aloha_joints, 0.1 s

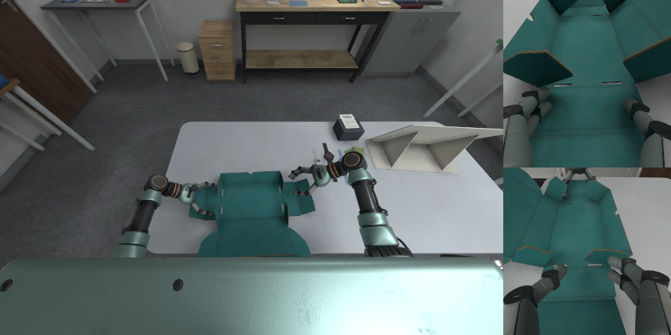R joints 7 21 89 69 -95 0, 447 -188 96, -2 75 -66, 100 6 4, 57, tips 0 -38 146, 12 37 147, -12 37 147. L joints -2 18 86 67 -86 -9, 408 180 21, 3 -75 -66, -100 2 -7, 105, tips 0 62 146, 12 -60 147, -12 -60 147. Torso joints 743. Base. Head 0 57. Camera 120 -1 741, 54 0 -84, 0 -100 0
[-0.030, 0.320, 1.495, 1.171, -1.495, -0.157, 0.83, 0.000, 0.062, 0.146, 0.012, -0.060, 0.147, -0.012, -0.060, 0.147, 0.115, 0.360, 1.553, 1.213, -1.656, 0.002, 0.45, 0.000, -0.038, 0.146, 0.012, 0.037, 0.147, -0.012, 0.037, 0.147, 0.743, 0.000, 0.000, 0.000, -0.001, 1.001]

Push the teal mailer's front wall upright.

[-0.034, 0.314, 1.483, 1.158, -1.481, -0.178, 0.71, 0.000, 0.056, 0.147, 0.012, -0.061, 0.147, -0.012, -0.054, 0.148, 0.117, 0.359, 1.550, 1.213, -1.657, 0.002, 0.66, 0.000, -0.054, 0.145, 0.012, 0.053, 0.146, -0.012, 0.053, 0.146, 0.742, 0.000, 0.000, 0.000, -0.002, 1.001]
